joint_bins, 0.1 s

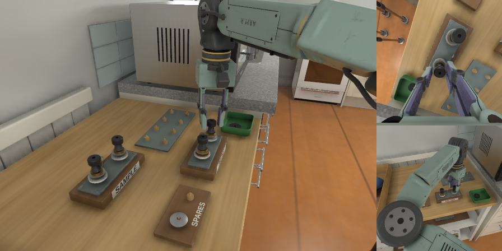R joints -56 114 82 103 65 92 -160, 699 0 90, 0 0 -100, 93 36 0, 32. Torso joints 599. Camera 620 544 369, 22 -85 -48, -97 -26 1

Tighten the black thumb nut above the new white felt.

128 128 128 128 128 128 127 67 128
